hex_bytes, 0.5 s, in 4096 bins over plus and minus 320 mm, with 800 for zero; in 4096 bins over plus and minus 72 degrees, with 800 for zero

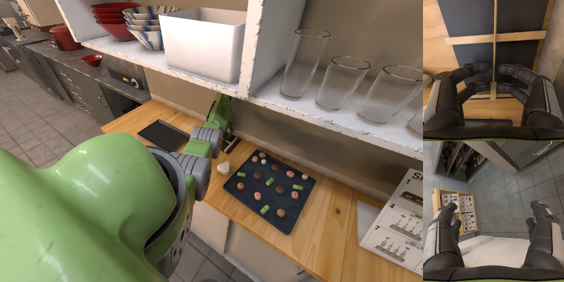R 547 573 -418, 8 66 -75, -50 68 54, 126, tips 18 -74 147, 18 74 147, -18 74 147, -18 -74 147. L 62 658 693, 1 100 -2, 66 1 75, 13, tips 18 15 131, 18 -15 131, -18 -15 131, -18 15 131. Base. Head 48 44. Camera 674, 0 69 72, 100 0 0

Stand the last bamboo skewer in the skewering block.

8008008008008008000008008008008008008008008008008008008007FE7FF803800800800FB48007DA8008008227FF8008207FE8007E07FE800800800800800
